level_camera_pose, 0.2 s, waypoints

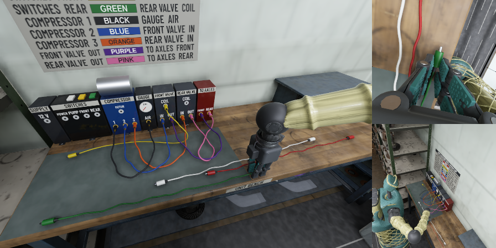R 254 479 335, 8 100 0, 23 -2 -97, 13. Head -4 39. Camera 499, 0 62 78, 100 0 0
R563620334508600500523498403013 E500500

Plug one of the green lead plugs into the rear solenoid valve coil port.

R563615333509600498526496403000
